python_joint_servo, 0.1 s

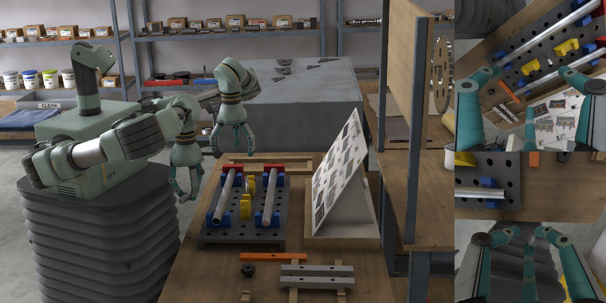R joints 110 8 -90 118 -102 103 -6, 322 26 207, -1 -4 -100, -12 -99 4, 29, tips 0 -29 146, 18 7 150, -18 7 149. L joints 100 55 -68 128 -121 141 134, 352 252 260, 0 0 -100, -34 94 0, 103, tips 0 60 147, 52 -30 146, -51 -30 147. Torso joints 277. Base. Camera 1135 -1168 867, -46 81 -35, 88 47 -7
right.servo_j([1.927, 0.136, -1.574, 2.066, -1.780, 1.790, -0.105])
right.gripper.move(0.029)
right.move_thumb(0.000, -0.029, 0.146)
right.move_index(0.018, 0.007, 0.150)
right.move_middle(-0.018, 0.007, 0.149)
left.servo_j([1.747, 0.953, -1.187, 2.228, -2.104, 2.462, 2.331])
left.gripper.move(0.103)
left.move_thumb(0.000, 0.060, 0.147)
left.move_index(0.052, -0.030, 0.146)
left.move_middle(-0.051, -0.030, 0.147)
torso.move(0.277)
base.move(0.000, 0.000, 0.000)

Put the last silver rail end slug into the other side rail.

right.servo_j([1.895, 0.119, -1.559, 2.009, -1.803, 1.839, 0.294])
right.gripper.move(0.014)
right.move_thumb(0.000, -0.028, 0.147)
right.move_index(0.006, 0.005, 0.146)
right.move_middle(-0.007, 0.005, 0.146)
left.move_thumb(0.000, 0.059, 0.147)
left.move_index(0.051, -0.030, 0.146)
left.move_middle(-0.051, -0.031, 0.147)
base.move(0.000, 0.000, -0.001)
